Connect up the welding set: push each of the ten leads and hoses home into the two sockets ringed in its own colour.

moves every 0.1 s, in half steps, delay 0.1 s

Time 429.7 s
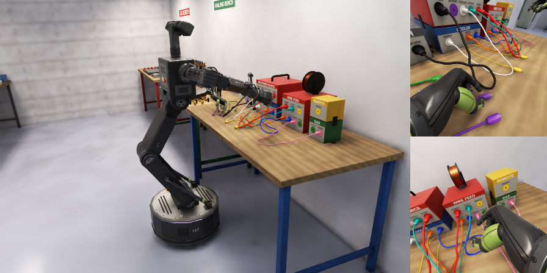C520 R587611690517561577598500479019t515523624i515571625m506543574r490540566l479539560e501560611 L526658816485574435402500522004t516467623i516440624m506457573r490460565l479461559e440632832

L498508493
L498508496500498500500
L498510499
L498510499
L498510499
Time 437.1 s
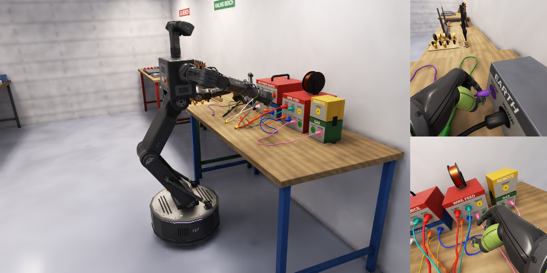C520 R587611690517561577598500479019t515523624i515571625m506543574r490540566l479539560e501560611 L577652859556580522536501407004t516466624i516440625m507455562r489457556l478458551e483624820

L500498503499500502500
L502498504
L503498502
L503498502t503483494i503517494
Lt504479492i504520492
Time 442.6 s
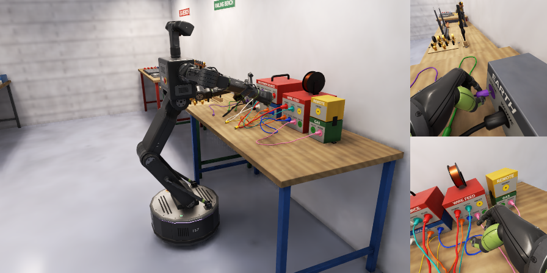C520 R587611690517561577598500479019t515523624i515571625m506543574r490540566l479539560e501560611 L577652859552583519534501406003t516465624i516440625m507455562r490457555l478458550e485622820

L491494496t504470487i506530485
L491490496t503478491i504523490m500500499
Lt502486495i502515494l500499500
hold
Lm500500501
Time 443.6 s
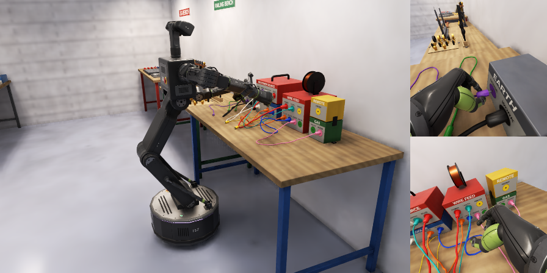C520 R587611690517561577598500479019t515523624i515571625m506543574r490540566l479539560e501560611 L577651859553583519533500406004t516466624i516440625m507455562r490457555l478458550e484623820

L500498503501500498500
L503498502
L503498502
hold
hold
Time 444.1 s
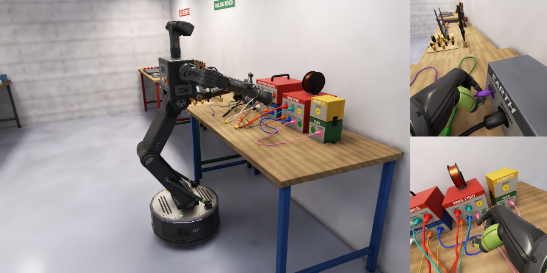C520 R587611690517561577598500479019t515523624i515571625m506543574r490540566l479539560e501560611 L578652859554582520533501406004t516466624i516440625m507455562r490457555l478458550e484623820

L499498502
hold
hold
L502498501
L503498502
L508498503t502483495i503517494l500501501
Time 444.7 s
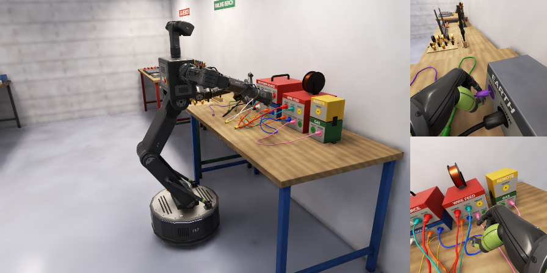C520 R587611690517561577598500479019t515523624i515571625m506543574r490540566l479539560e501560611 L578652859554582520533501406004t516466624i516440625m507455562r490457555l478458550e484623820

L510498503t503480493i504521492
L513498502t504476491i504524490
L513500502t505474489i505528487l501500500
Lt506471487i504531483
Lt508469485i505534481
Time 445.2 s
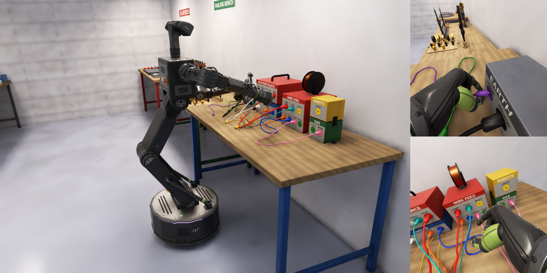C520 R587611690516561577598500479019t515523624i515571625m506543574r490540566l479539560e501560611 L579652860553582520534501406003t513465624i517440625m507455563r490457555l478458551e486621820

Lt509468485
Li507533482
hold
L505498496
L502498494
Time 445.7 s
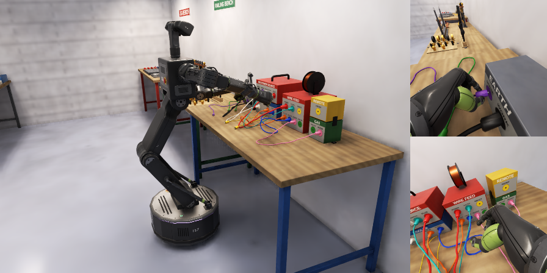C520 R587611690517561577598500479019t515523624i515571625m506543574r490540566l479539560e501560611 L579652860553582520534501406003t514465624i516440625m507455563r490457555l478458551e486621820

L504500495
L507500498
L513498500
L517498500
L519498501
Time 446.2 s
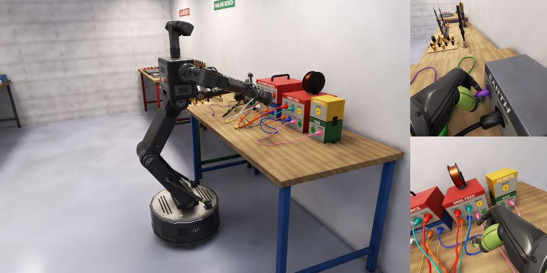C520 R587611690517561577598500479019t515523624i515571625m506543574r490540566l479539560e501560611 L580652859553582520534501406003t515465624i516440625m507455563r490457555l478458551e487621819

L520496500
L519496501t505467483i507532483
hold
hold
L511498498
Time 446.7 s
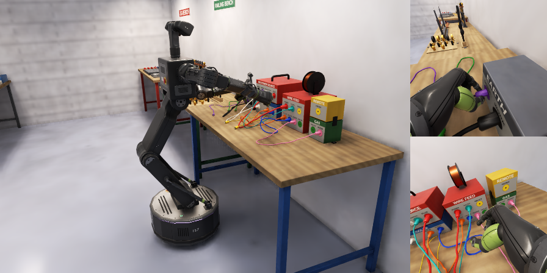C520 R587611690517561577598500479019t515523624i515571625m506543574r490540566l479539560e501560611 L581652860553582520534501406002t514464623i515439625m507455563r490457555l478458551e488620819

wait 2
R502498504
R503498510498498499500
R503498517498496499500
R504496525498496499500 Lt506469485
R505496531497494498500
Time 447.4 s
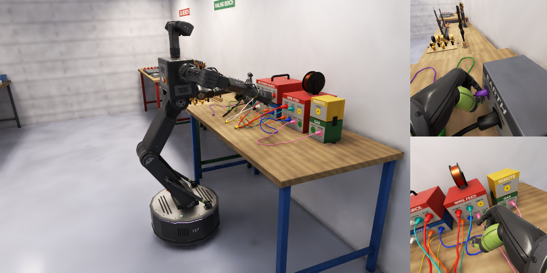C520 R587611692516562577598499480019t515523624i515571625m506543574r490540566l479539560e502561611 L581652860553582520534501406002t514464623i515439625m507455563r490457555l478458551e488620819

R505494536497492498500
R506494542498492496500
R505494544498492496500
R505492544500492497500e523528512
R504492542501494498500e519542511 Le505494504
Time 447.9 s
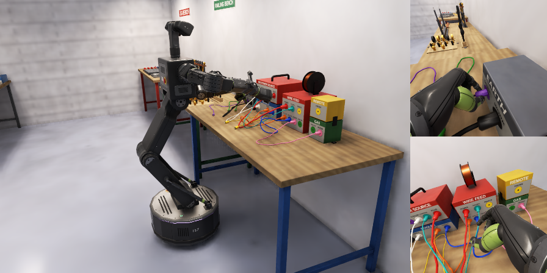C520 R588610701512563577599496487019t515523624i515571625m506543574r490540566l479539560e508566613 L581652860553582520534501406002t514464623i515439625m507455563r490457555l478458551e488620819

R503494537501494498500e511550508
R502496531501496498500e507560510
R502496521e500562510
R502492511503500500500e494554508
R502496501504502501500e487554508
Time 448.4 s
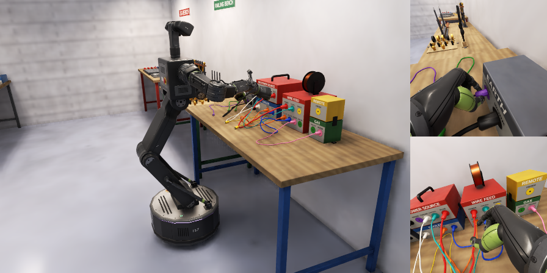C520 R588608710509562578600495492019t515523624i515571625m506543574r490540566l479539560e511579616 L581652860553582520534501406002t514464623i515439625m507455563r490457555l478458551e488620819

R501500488504504501500e480556507
R501502478502506501500e474552505
R501504468500506503500e469548505
R500504463500508503500e466544505
R498508459500510503500e463538503
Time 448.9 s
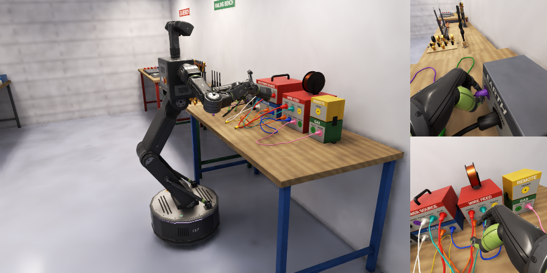C520 R588608706511560579599496489019t515523624i515571625m506543574r490540566l479539560e505593618 L581652860553582520534501406002t514464623i515439625m507455563r490457555l478458551e488620819

R496508458500508503500e463532503
R495508456499508504500e466526502
R494508461498508503500e469520502
R495508466498506503500e474516501
R496506475499504502500
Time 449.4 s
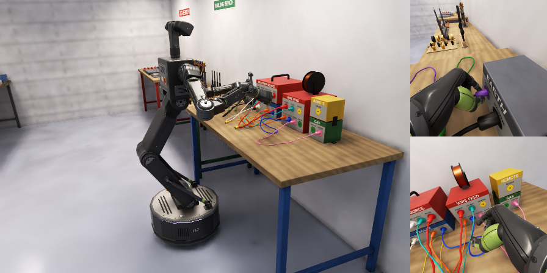C520 R588610694516561578598499481019t515523624i515571625m506543574r490540566l479539560e496601618 L581652860553582520534501406002t514464623i515439625m507455563r490457555l478458551e488620819

R497504483499504502500
hold
hold
R500500503
hold
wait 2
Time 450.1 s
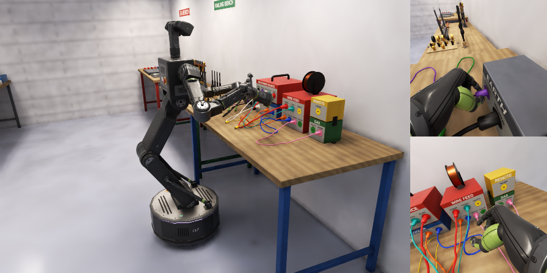C520 R587611690517561577598500479019t515523624i515571625m506543574r490540566l479539560e492603618 L581652860553582520534501406002t514464623i515439625m507455563r490457555l478458551e488620819

hold
R505500504
hold
hold
Lt507469485
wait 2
L508498499
L503498500
L498496499
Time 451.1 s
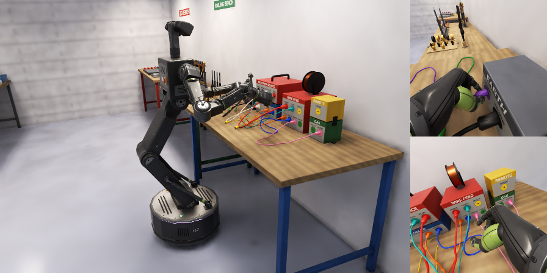C520 R587611691517561577598500479019t515523624i515571625m506543574r490540566l479539560e493603618 L581652860553582520534501406002t514464623i515439625m507455563r490457555l478458551e488620820

L496496499t505474489i505528487
L496496499t502490497i502511497
Lt499501500i500499500
Lt499502500i499497500
Lt499504500i499495500
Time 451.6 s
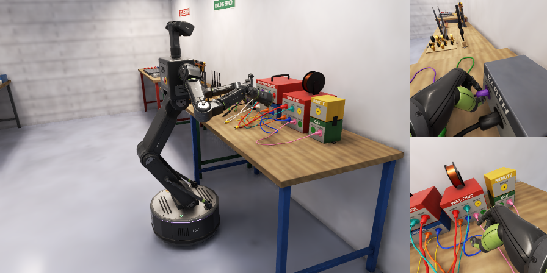C520 R588612691517562577598500479019t515523624i515571625m506543574r490540566l479539560e493603618 L580652860554582520533501406004t516466624i516438625m507455563r490457555l478458551e486621820

Lt500511500i500491500m500500503r500501502l500501501
Li500491500m500502507r500502506l501502505
Lt500507500i500497500m500501506r500502504l500501504
Lt500502500m499500506r500502506l501501506
L488490499m499500505r500501505
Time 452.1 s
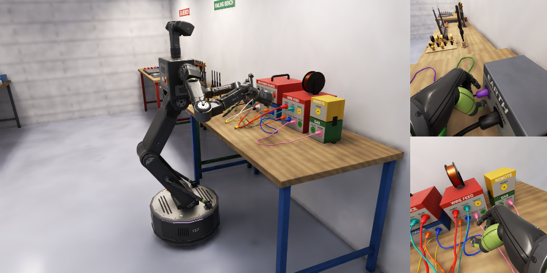C520 R588612691517562577598500479019t515523624i515571625m506543574r490540566l479539560e493603618 L580652859554582519533500406020t515476624i515428625m507456568r490459560l478460554e486621820

L478480493m500501504l501501504
L460462487m500500502r500500502l500500502
L441446482m500500501r500500502l500500501
L430436471500504500500m500500501
L426436458500508500500e451520519
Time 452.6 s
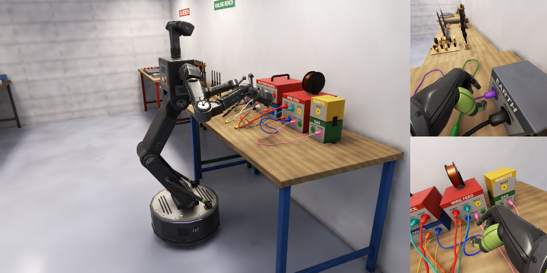C520 R588612691517562577598500479019t515523624i515571625m506543574r490540566l479539560e493603618 L572644857554582520533501406019t515477624i515429625m506456573r490460565l479461559e480625822

L427446444500518500500
L433460433499526502500
L437468426499530502500
L441472424499532502500
L449476435499530502500e458510509
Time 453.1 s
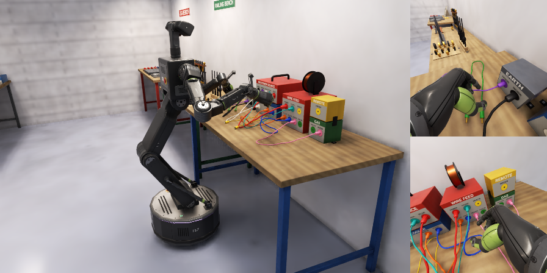C520 R588612691517562577598500479019t515523624i515571625m506543574r490540566l479539560e493603618 L554631840557582510516501401019t515477624i515430625m506457574r490460566l479461559e466631825

L459480447498524499500e468504509
L472488464498516499500
L481494479499510502500
L492494491
L497498498500502500500
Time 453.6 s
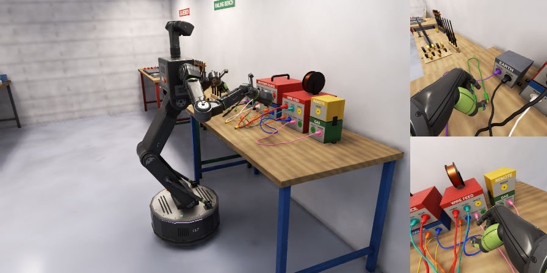C520 R588612691517562577598500479019t515523624i515571625m506543574r490540566l479539560e493603618 L545626827557582498497500400019t515477624i515430625m506457574r490460566l479461559e459632826

hold
hold
L503504510498508499500
L507514518498518499500
L498526523500536497500
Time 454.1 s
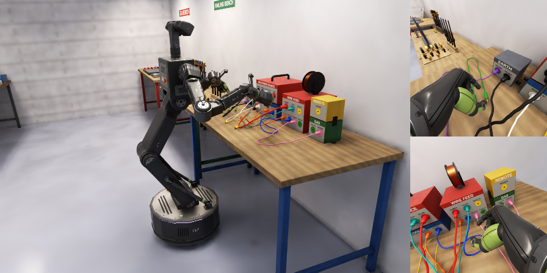C520 R588612690517562577598500479019t515523624i515571625m506543574r490540566l479539560e493603618 L545627827558582496494500400019t515477624i515430625m506457574r490460566l479461559e458632826

L481532523500552497500
L458534516498562496500e371460571
L440534508496568495500e357434576
L434528501496570495500e365410575
L438522496496572495500e391386576
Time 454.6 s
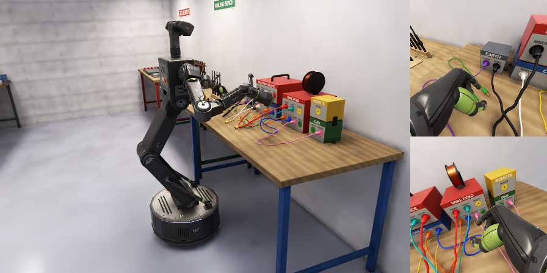C520 R588612691517562577598500479019t515523624i515571625m506543574r490540566l479539560e493603618 L538636831551580469449499414019t515477624i515430625m506457574r490460566l479461559e430624841

L445516494495566496500e430372575
L453512493495562496500e467358575
L459510495495556496500e498358566
L467508501496544499500e509398542
L472506501497538500500e505462514
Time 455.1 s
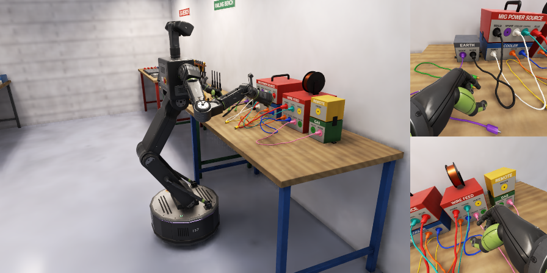C520 R587612691517562577598500479019t515523624i515571625m506543574r490540566l479539560e493603618 L523640828527577442409500458019t515477624i515430625m506457574r490460566l479461559e415590860

L472508497497540500500e496516495
L466518489496548499500e499554482
L459528485496558499500e508570476
L467544481496546499500e515566476
L481560481497524500500e514554478
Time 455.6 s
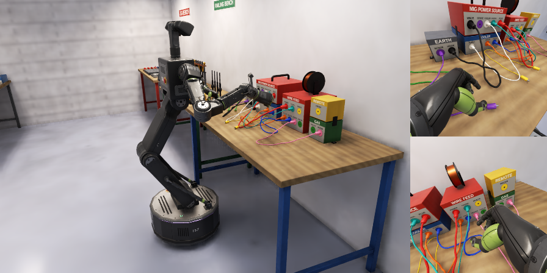C520 R587611691517562577598500479019t515523624i515571625m506543574r490540566l479539560e493603618 L514645826500575434400499499019t515477624i515430625m506457574r490460566l479461559e416595859

L492554487500510500500e509536484
L497536490
L498518496
hold
hold
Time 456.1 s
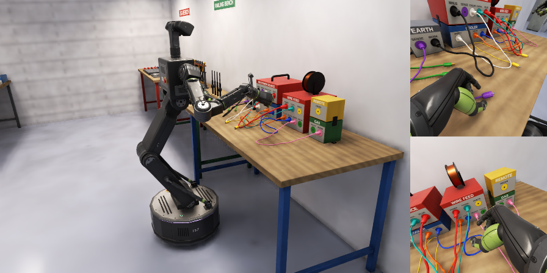C520 R588612691517562577598500479019t515523624i515571625m506543574r490540566l479539560e493603618 L511656823493574433401500510019t515477624i515430625m506457574r490460566l479461559e418604855

hold
Le498510493
Le494532478
L501498498e493552462
Le497560453
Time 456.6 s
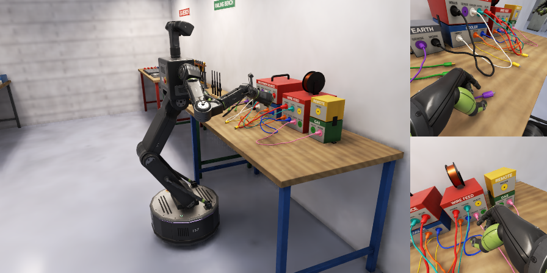C520 R588612691517562577598500479019t515523624i515571625m506543574r490540566l479539560e493603618 L511657823493574433401500510019t515477624i515430625m506457574r490460566l479461559e417607853

Le502560450
Le508560446
Le513560442
L498500499500500500500e520556440
Le525554439
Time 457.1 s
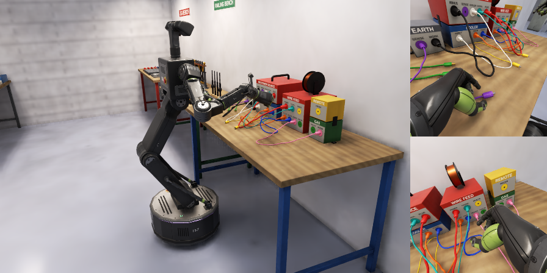C520 R588612691517562577598500479019t515523624i515571625m506543574r490540566l479539560e493603618 L511657823493574433400500510019t515477624i515430625m506457574r490460566l479461559e419623839

L500498500e532550439
Le535540446
hold
hold
hold
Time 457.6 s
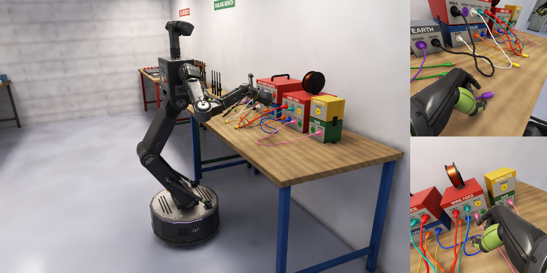C520 R588612691517562577598500479019t515523624i515571625m506543574r490540566l479539560e493603618 L511656822493574433400500510019t515477624i515430625m506457574r490460566l479461559e426634825

hold
L498500499t500498500i500503500
L499502494t501487498i501513497m500500498r500500498l500500499
L502504491t500497500i500504499m500499500r500500499l501500500
L502504491500498500500t502485496i502515496m500500498r500500498l500500499
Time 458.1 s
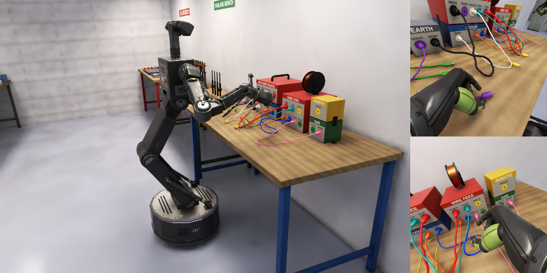C520 R588612691517562577598500479019t515523624i515571625m506543574r490540566l479539560e493603618 L511657822493574433401500510009t515470623i516437624m506457573r490460565l478461559e425634825

L500502490t500503501i499496501m500500501r500500501l500500501
L500504490t501492498i501506498m500500499r500500499l500500499
L503504490t499508502i499491502m500500502r500500501l500500501
L502504491i499494502r500500501
L502506491
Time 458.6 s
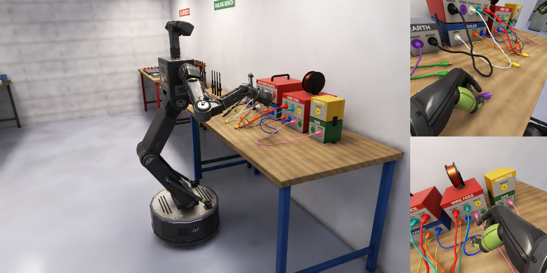C520 R588612691517562577598500479019t515523624i515571625m506543574r490540566l479539560e493603618 L512658819494574433400500509006t516468623i516438624m506456574r490460565l478461559e425635823

L500508493
L499508494
L500508497500498500500
L498510499
L498510499
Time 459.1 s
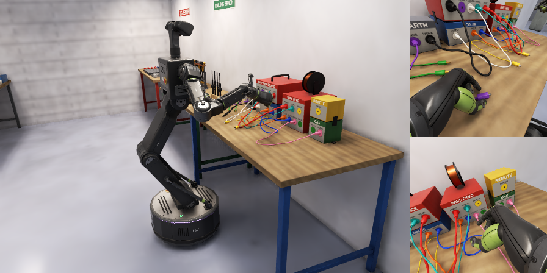C520 R588612691517562577598500479019t515523624i515571625m506543574r490540566l479539560e493603618 L512661817494574433400500508013t515473624i515434626m506457574r490460566l478461560e425636822

L498510499
L500510500
L500512500
L499510502e504506491
L497498500e500500500
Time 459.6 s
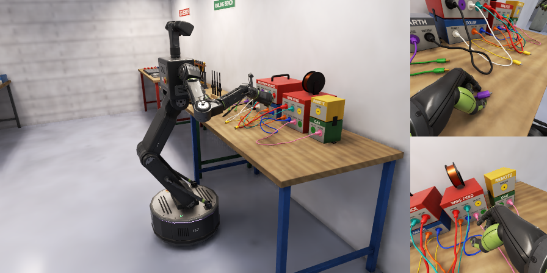C520 R588612691517562577598500479019t515523624i515571625m506543574r490540566l479539560e493603618 L512663817495574433400500508013t516473624i516434625m506457574r490460566l478461560e425636821

Li499499500
Li499499500
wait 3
Lt500496500i501505500
hold
Lt500496500i501505500
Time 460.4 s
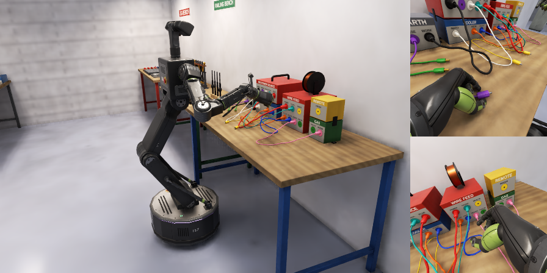C520 R588612691517562577598500479019t515523624i515571625m506543574r490540566l479539560e493603618 L512663817494574433400500508012t515472624i515434626m506457574r490460566l478461560e425636821

Lt500496500i500505500
Li500505500
Lt499500500i500501500
Lt501486496i502514495m500500498r500500498l501500499
Lt503473489i505526487m500500497r500500497l501500497
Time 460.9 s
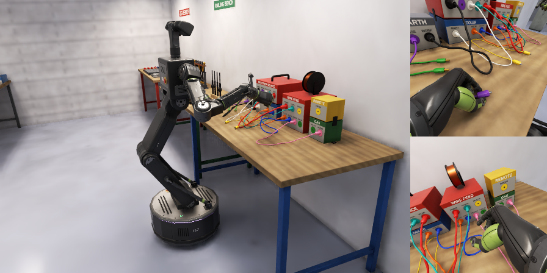C520 R588612691517562577598500479019t515523624i515571625m506543574r490540566l479539560e493603618 L512663817494574433400500508006t515469625i516440626m506457574r490460566l478461560e425636821

Lt504465484i507533482m500500497
Lt503474489i505525488m500500497r500500497l501500497
Lt501482493i503517493m500500497r500500497
Lt501486495i502514495m500500497l501500498
Lm500500497r500500497l500500498
L500496500m500500497l500500498
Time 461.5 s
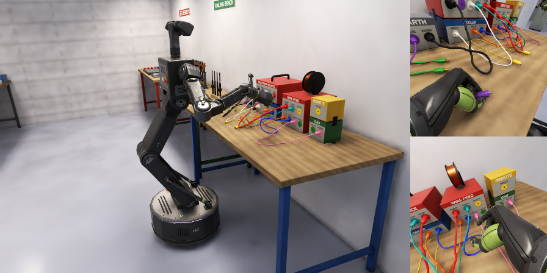C520 R588612691517562577598500479019t515523624i515571625m506543574r490540566l479539560e493603618 L512663817494574433400500508004t515467624i516442625m507456569r490460561l479461555e425636821

L500482500
L502462501m500500497r500499498l500499498
L508434506500492500500
L520412510500484500500
L534402515501472498500m500499498r499499499l500499499
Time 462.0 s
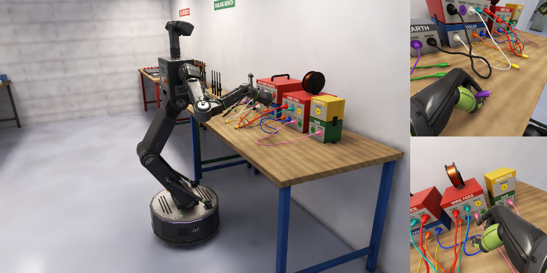C520 R588612691517562577598500479019t515523624i515571625m506543574r490540566l479539560e493603618 L513655817496574433400500506004t515467624i516441625m507456565r490460558l479460552e425635823

L546400519501462498500
L553402522501458498500e542498514
L556404522502456501500r500499499l500499499e555498516
L558410523502454501500
L561414522503450500500
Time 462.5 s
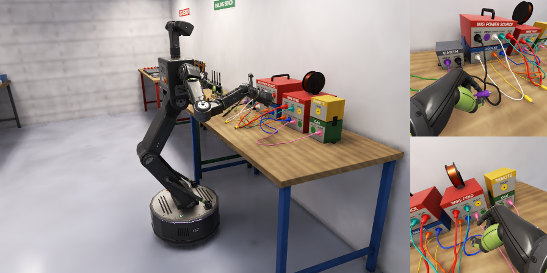C520 R588612691517562577598500479019t515523624i515571625m506543574r490540566l479539560e493603618 L526629823518576437404500473005t515467624i516441625m507455563r490459557l478459551e434634827

L565424523501448498500r500499499
L568436523500446500500
L573452526502442501500
L574468527502440501500t502484494i503517493
L575484526502440501500t502480493i504520492
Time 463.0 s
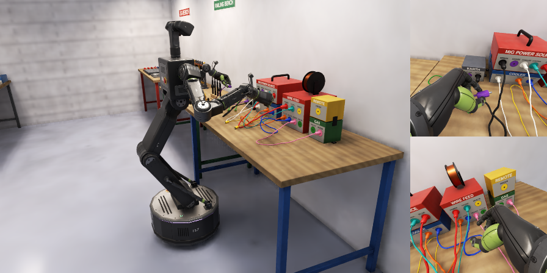C520 R588612691517562577598500479019t515523624i515571625m506543574r490540566l479539560e493603618 L546611830544577454428500431004t515467624i516441625m507455563r490457556l478458551e455630831

L571494525503442502500t502477491i504523489
L562498521503450502500t503473489i504526487
L548500516502460501500t504470487i502529485
L530500513500474500500t506472488i501526486m500500499
L516500509500484500500t507476490i502523489
